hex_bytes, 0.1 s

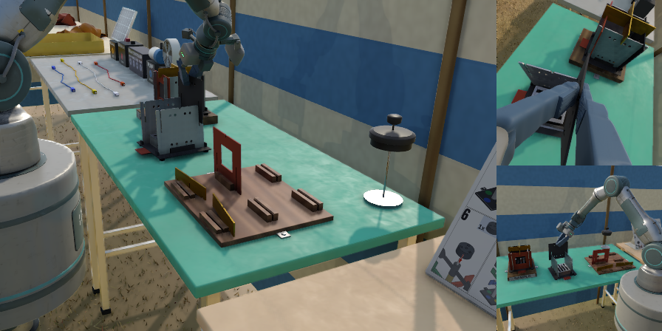R -167 323 1478, -37 76 54, 82 0 57, 3. Camera 1369, 1 37 93, 100 -3 0

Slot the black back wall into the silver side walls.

7EC7FE814800800800FFF
